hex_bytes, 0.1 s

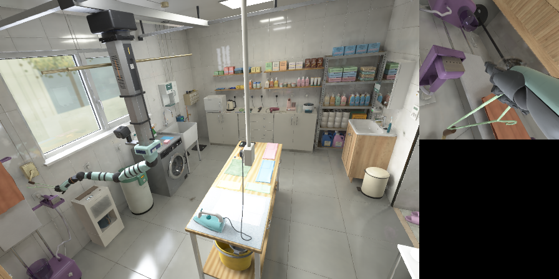R -1528 962 1444, -98 -6 20, -20 59 -79, 0, tips 59 98 79, 23 56 72, 5 53 76, -12 52 75, -29 49 70. Base. Camera 2083, -5 41 91, 99 11 0

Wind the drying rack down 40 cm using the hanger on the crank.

80C7FC8148027D87EAFFF800800800800800800800800800800800800800800800800800800
